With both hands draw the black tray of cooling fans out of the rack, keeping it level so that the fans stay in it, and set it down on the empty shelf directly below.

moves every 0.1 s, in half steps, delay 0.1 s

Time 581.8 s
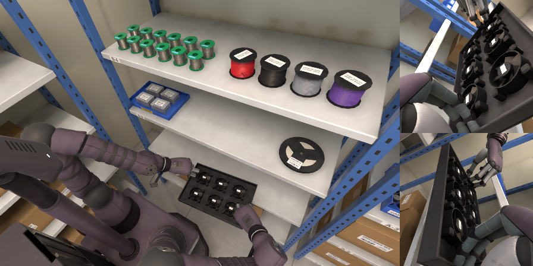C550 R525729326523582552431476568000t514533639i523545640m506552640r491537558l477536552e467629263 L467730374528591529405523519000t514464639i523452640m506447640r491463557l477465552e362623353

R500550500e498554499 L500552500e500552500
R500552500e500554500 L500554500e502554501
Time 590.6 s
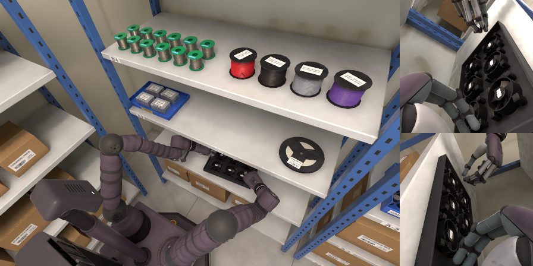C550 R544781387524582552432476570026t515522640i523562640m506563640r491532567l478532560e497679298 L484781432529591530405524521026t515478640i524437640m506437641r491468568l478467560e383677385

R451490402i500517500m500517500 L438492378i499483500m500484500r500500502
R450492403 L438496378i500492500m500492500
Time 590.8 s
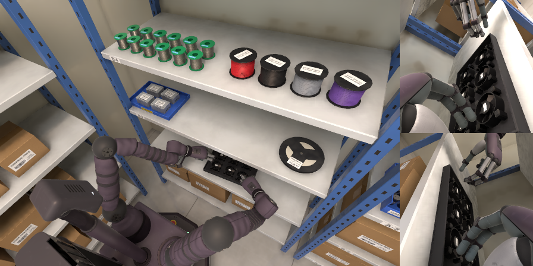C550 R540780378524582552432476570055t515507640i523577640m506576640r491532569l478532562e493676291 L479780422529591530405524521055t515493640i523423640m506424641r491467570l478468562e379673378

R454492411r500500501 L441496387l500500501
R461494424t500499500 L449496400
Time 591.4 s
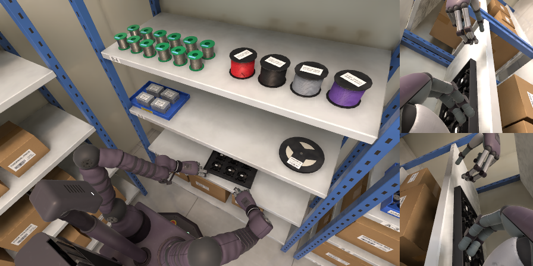C550 R532779362524582552432476570059t515505639i524579640m506580641r491532570l478531562e485674279 L469779401529591530405524521060t515496640i524421640m506421641r491468570l478468563e369669367

hold
L498498499
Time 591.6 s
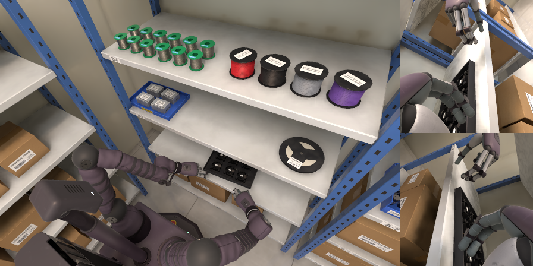C550 R531779361524582552432476570059t515505639i524579640m506580641r491532570l478531562e485674279 L468779400529591530405523521060t515496640i524421640m506421641r491468570l478468563e369669366

hold
hold
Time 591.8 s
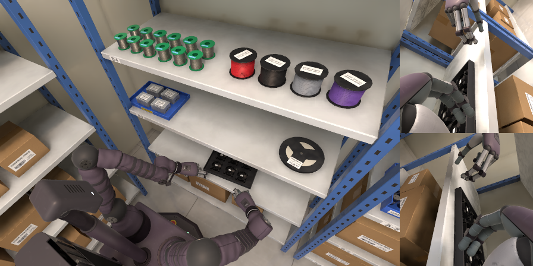C550 R531779361524582552432476570059t515505639i524579640m506580641r491532570l478531562e485674279 L468779400529591529405523521060t515496640i524421640m506421641r491468570l478468563e369669366

hold
hold
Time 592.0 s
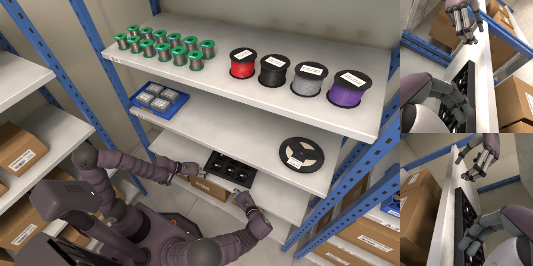C550 R531779361524582552432476570059t515505639i524579640m506580641r491532570l478531562e485674279 L468779400529591529405523521060t515496640i524421640m506421641r491468570l478468563e369669366

hold
hold
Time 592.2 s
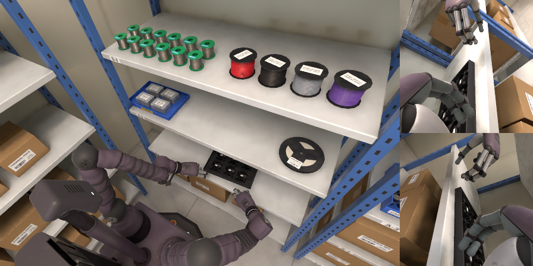C550 R531779361524582552432476570059t515505639i524579640m506580641r491532570l478531562e485674279 L468779400529591529405523521060t515496640i524421640m506421641r491468570l478468563e369669366

hold
hold
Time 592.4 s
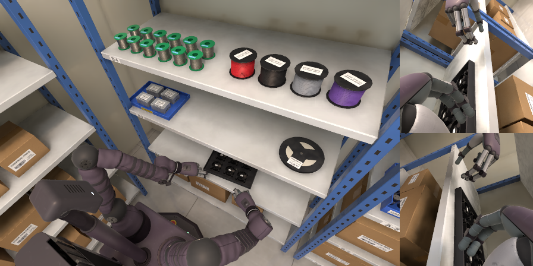C550 R531779361524582552432476570059t515505639i524579640m506580641r491532570l478531562e485674279 L468779400529591529405523521060t515496640i524421640m506421641r491468570l478468563e369669366

done
